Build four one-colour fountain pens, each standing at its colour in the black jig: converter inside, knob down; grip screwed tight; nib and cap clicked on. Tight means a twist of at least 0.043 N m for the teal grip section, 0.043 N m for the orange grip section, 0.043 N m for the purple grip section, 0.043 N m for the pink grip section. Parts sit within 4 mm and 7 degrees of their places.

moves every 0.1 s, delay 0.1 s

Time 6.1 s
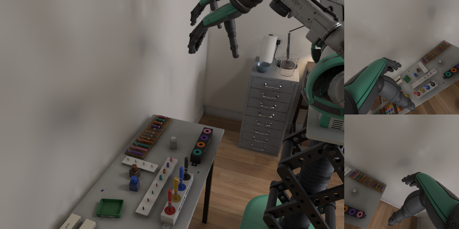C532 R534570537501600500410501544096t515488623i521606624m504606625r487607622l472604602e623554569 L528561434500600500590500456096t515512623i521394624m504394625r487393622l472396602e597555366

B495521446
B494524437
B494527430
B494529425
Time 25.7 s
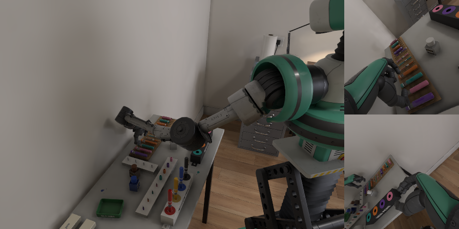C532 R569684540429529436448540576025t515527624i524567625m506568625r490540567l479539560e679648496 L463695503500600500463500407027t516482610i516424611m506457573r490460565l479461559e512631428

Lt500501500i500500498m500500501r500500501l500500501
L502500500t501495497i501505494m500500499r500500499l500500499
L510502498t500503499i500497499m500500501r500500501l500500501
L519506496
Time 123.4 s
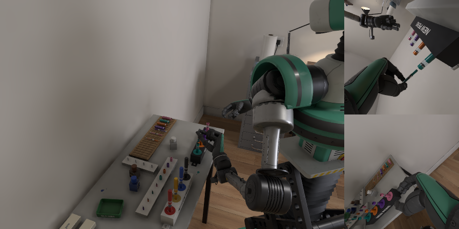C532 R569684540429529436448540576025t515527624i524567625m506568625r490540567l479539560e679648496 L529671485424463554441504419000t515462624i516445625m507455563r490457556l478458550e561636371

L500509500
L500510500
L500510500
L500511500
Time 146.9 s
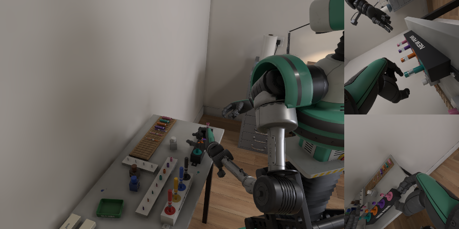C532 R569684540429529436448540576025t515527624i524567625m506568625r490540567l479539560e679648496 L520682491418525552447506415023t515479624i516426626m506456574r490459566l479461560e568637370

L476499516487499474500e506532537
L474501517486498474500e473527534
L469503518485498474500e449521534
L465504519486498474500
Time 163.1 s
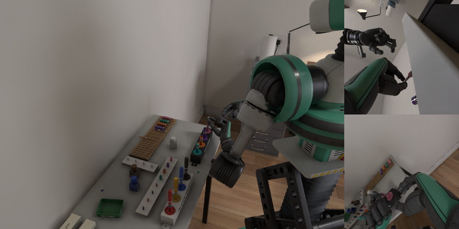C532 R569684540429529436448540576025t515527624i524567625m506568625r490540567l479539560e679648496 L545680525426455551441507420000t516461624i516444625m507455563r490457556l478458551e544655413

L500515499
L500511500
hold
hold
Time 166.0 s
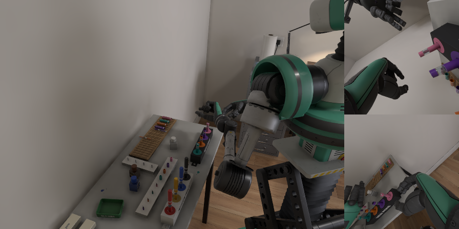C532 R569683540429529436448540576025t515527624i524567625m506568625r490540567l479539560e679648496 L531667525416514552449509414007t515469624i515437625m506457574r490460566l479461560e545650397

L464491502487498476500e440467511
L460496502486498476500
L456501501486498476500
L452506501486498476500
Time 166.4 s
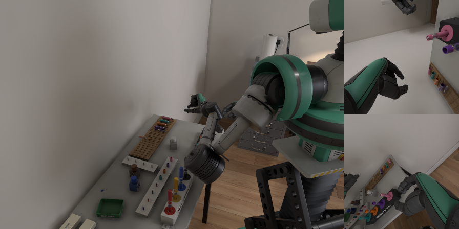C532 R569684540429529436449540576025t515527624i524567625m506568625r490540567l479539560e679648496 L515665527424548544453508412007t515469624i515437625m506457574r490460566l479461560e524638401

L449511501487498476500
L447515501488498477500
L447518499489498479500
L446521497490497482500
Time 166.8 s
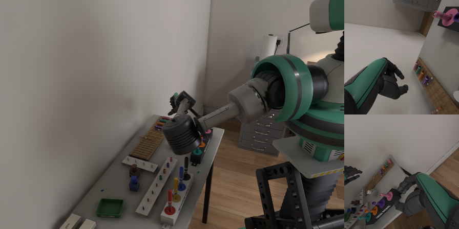C532 R569684540429529436449540576025t515527624i524567625m506568625r490540567l479539560e679648496 L495671527443577530458504410007t515469624i515437625m506457574r490460566l479461560e506616409

L446523495491497483500e496500520
L448527494492498485500e504521521
L450531492493500486500
L453532489495500489500
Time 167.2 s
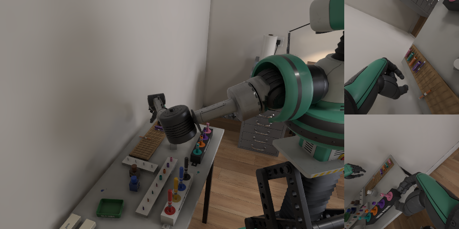C532 R569683540429529436449540576025t515527624i524567625m506568625r490540567l479539560e679648496 L473682525461590517461501408007t515469624i515437625m506457574r490460566l479461560e503613417

L458531487496500492500
L470526488497500496500
L481517491498499498500
L490508494
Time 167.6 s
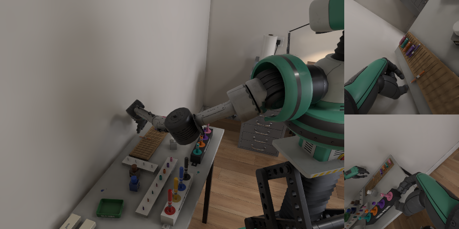C532 R569684540429529436449540576025t515527624i524567625m506568625r490540567l479539560e679648496 L458694521471595512461500408007t515469624i515437625m506457574r490460566l479461560e508623429

L496502497500500500500
hold
hold
L501504502
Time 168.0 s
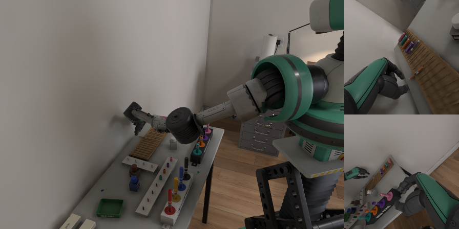C532 R569684540429529436448540576025t515527624i524567625m506568625r490540567l479539560e679648496 L457695520472595512461500408007t515469624i515437625m506457574r490460566l479461560e508624431

L502507505
L504513508
L504516509
L503517507
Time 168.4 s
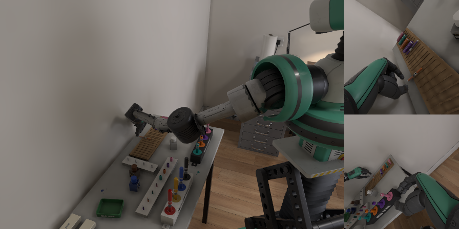C532 R569684540429529436448540576025t515527624i524567625m506568625r490540567l479539560e679648496 L458699522472595512461500408007t515469624i515437625m506457574r490460566l479461560e510626434

L501513504
L500509501
L500506500
hold
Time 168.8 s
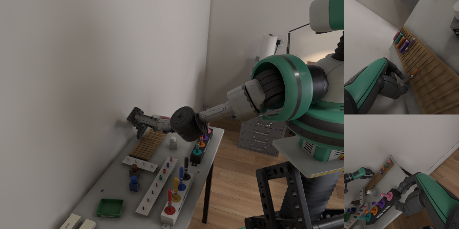C532 R569684540429529436448540576025t515527624i524567625m506568625r490540567l479539560e679648496 L458704524472595512461500408007t515469624i515437625m506457574r490460566l479461560e512628439

hold
hold
Lt500495500i500504500
hold
Lt500495500
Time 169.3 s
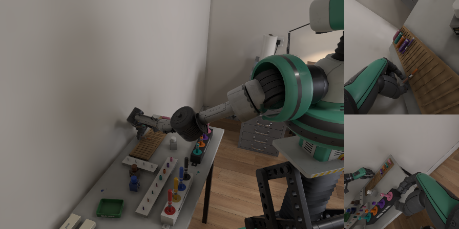C532 R569684540429529436448540576025t515527624i524567625m506568625r490540567l479539560e679648496 L458704524472595512461500408004t515467625i515439625m506457574r490460566l479461560e512628440

Lt500495500i501504500
Lt500495500i501504500
Lt500495500
Lt500498499i500501499
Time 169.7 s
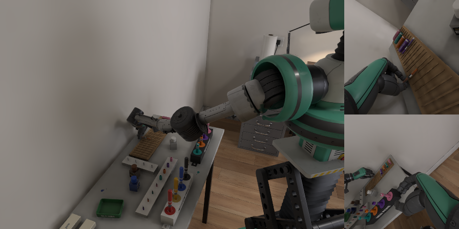C532 R569684540429529436448540576025t515527624i524567625m506568625r490540567l479539560e679648496 L458704524472595512461500408000t515462625i516442626m506457574r490460566l479461560e512628440

Lt500494498i500506498m500500499r500500499l500500499
Lt501490496i501510496m501500497r500500497l501500497
Lt501488496i502512496
Lm500500497r500500497l501499497
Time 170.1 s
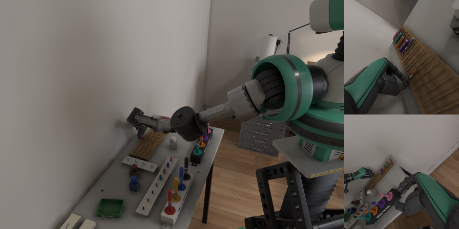C532 R569684540429529436448540576025t515527624i524567625m506568625r490540567l479539560e679648496 L458704524472595512461500408000t515461624i516443625m506457572r490460564l479461558e512628440

Lm500500497r500500497l501499497
Lm500500497r500500497
Lm500500497r500500497l500500498
hold
Lm500500497r500499497l500500498
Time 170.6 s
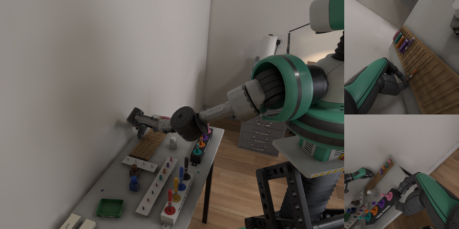C532 R569684540429529436448540576025t515527624i524567625m506568625r490540567l479539560e679648496 L458704524472595512461500408000t515460624i516444625m506457567r491460559l479460553e512628440

hold
Lm500500497l500499498
L500497500r499499498
L500492500
L500486500m500499498r499499499l500499499
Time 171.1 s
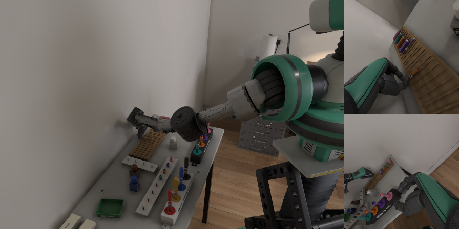C532 R569684540429529436448540576025t515527624i524567625m506568625r490540567l479539560e679648496 L458704524472595512461500408000t515460624i516444625m507456564r490459557l479459551e512628439

L501479499500500501500
L504474498502501504500
L508470497504501508500
L515470494507502514500
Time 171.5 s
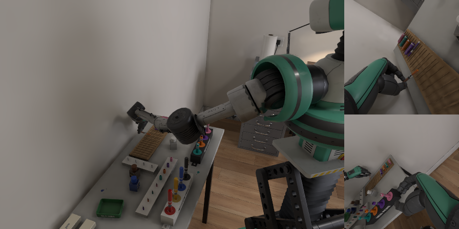C532 R569684540429529436448540576025t515527624i524567625m506568625r490540567l479539560e679648496 L459695524468594514461500408000t515460624i516444625m507455563r490458556l478459551e509626433

L522470491509502519500e486464449
L527474491510503520500
L530480494509504516500e494469470
L529485497509504513500e506498473
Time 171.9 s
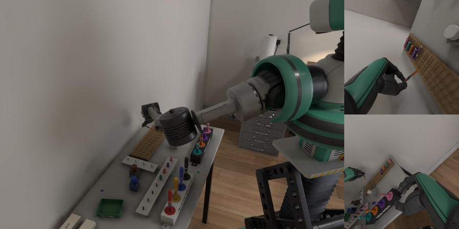C532 R569683540429529436448540576025t515527624i524567625m506568625r490540567l479539560e679648496 L466683520446580527458501409000t515460624i516444625m507455563r490458556l478458551e504613414

L528486495508503513500e518524469
L532485490509502517500e536547461
L537482485511502521500e555560458
L543482482513502524500e571562461
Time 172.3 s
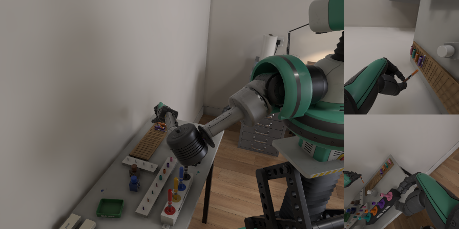C532 R569684540429529436448540576025t515527624i524567625m506568625r490540567l479539560e679649497 L479676518433562539453504412000t515460624i516444625m507455563r490458556l478459551e510620401

L547484481513502525500
L551488482512502525500
L553491482512502524500
L555495483512502524500
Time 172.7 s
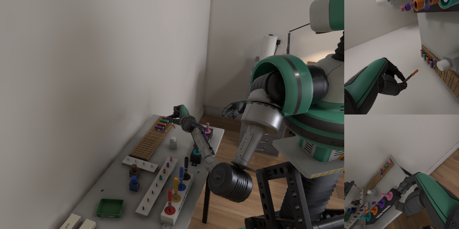C532 R569683540429529436448540576025t515527624i524567625m506568625r490540567l479539560e679648497 L498668510419529551448504415000t515460624i516444625m507455563r490458556l478458551e540641386

L556498483512502524500
L557504484512503524500e593502505
L556507484512503523500e571494507
L549511487511502520500e544493505
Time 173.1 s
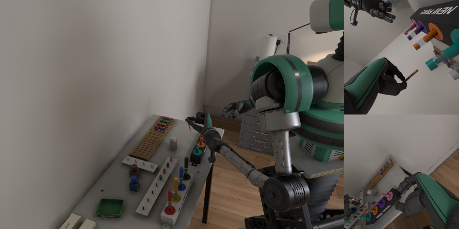C532 R569683540429529436448540576025t515527624i524567625m506568625r490540567l479539560e679648497 L521666502418491556443501418000t515460624i516444625m507455563r490458556l478458551e579647382

L538513490509501516500e521496503
L523512494506501510500t502488496r500499499e505499502
L510508498503501505500e498501501
L503504500e497501500
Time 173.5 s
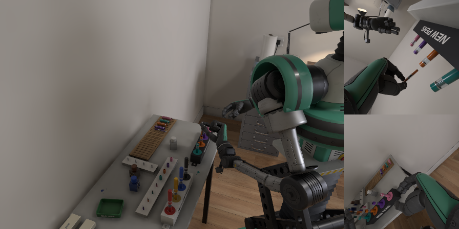C532 R569683540429529436448540576025t515527624i524567625m506568625r490540567l479539560e679648497 L535670498423470556441500419000t515460624i516444625m507455563r490458556l478458551e591644382

Le499501500
L501500501
hold
hold
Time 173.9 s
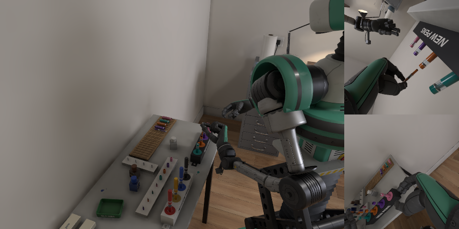C532 R569684540429529436448540576025t515527624i524567625m506568625r490540567l479539560e679648497 L535670498423469556441500419000t516460624i516444625m507455563r490457556l478458551e590645382

hold
Le497501499
L499501500501500501500
L499503500503500501500e493503501
L499504500504500501500e492504503
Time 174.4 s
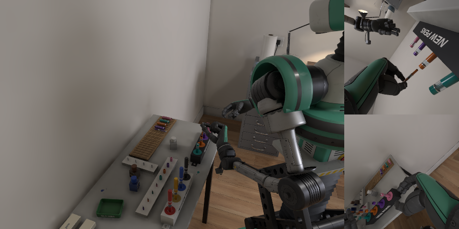C532 R569684540429529436448540576025t515527624i524567625m506568625r490540567l479539560e679649497 L535671498423468556441500419000t516460624i516444625m507455563r490457556l478458551e590645382

L499506500503500501500e492504503
L500507500502500501500e492504503
L500508500e492503502
L500510500e493503502
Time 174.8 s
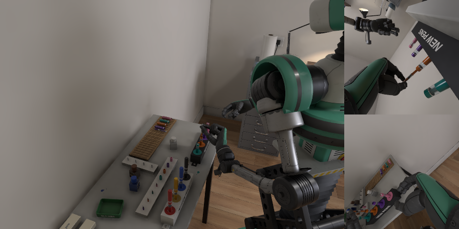C532 R569683540429529436448540576025t515527624i524567625m506568625r490540567l479539560e679648497 L535673498424464554441503419000t516460624i516444625m507455563r490457556l478458551e586647384

L500511500e493503502
L500510500e492503502
L500509500e492503501
L500507500e493503501
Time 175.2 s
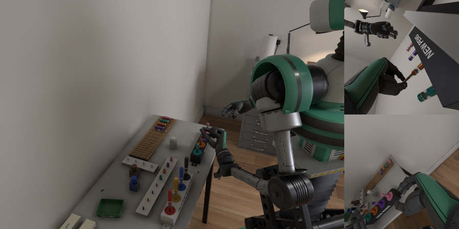C532 R569683540429529436448540576025t515527624i524567625m506568625r490540567l479539560e679648496 L535677498424464554441503419000t516460624i516444625m507455563r490457556l478458551e583648384

L500505500e493502500
Le494500499
L500501500
hold
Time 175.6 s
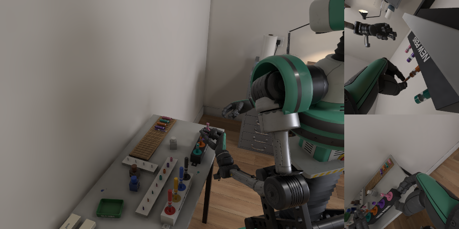C532 R569683540429529436448540576025t515527624i524567625m506568625r490540567l479539560e679648497 L535679498424464554441503419000t516460624i516444625m507455563r490457556l478458551e581649384

hold
hold
L500503500e496501501
L500507500e493502501
L500513500e489503503
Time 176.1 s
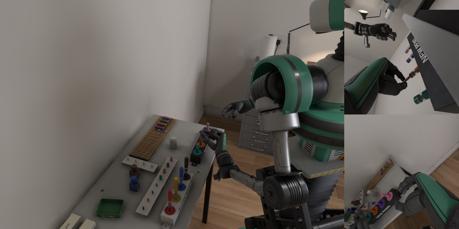C532 R569683540429529436448540576025t515527624i524567625m506568625r490540567l479539560e679648497 L535680498424464554441503419000t516460624i516444625m507455563r490457556l478458551e580649385

L500516500e487504504
L500514500e488504504
L500509499e492503502
L499504500e496501501
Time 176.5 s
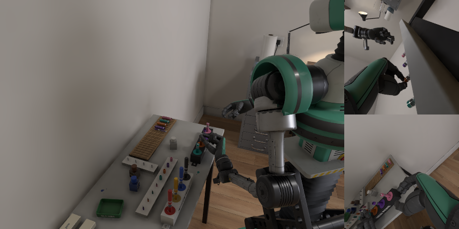C532 R569684540429529436448540576025t515527624i524567625m506568625r490540567l479539560e679648497 L535686498424464554441503419000t516460624i516444625m507455563r490457556l478458551e575650386

L500502500t502490496i501508497e498500501
Lt502489496i501510497e499500500
hold
Lt502491497i501508497
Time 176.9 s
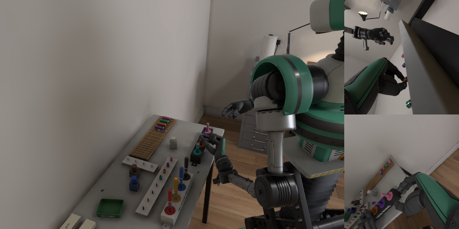C532 R569683540429529436448540576025t515527624i524567625m506568625r490540567l479539560e679648497 L535686498424464554441503419000t515460624i516443625m507455563r490457556l478458551e574650387

Lt501497499i501503499
Lt500501500i500499500e496499499
Lt501502500i500499500
Lt501502500i500498500
